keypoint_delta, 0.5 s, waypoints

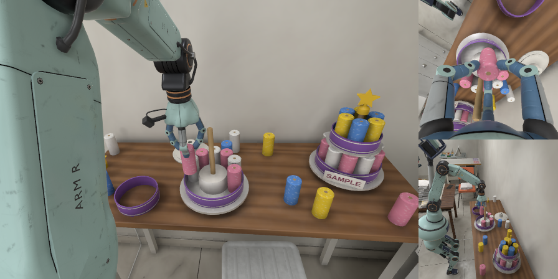R -88 365 518, -1 100 1, -2 -1 100, 36, tips 0 -26 146, 23 13 146, -23 13 146. Base. Camera 559, -4 55 84, 100 7 0

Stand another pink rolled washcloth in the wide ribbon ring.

R500553500497500517499500487t500515494i482490491m519489491 B500500500
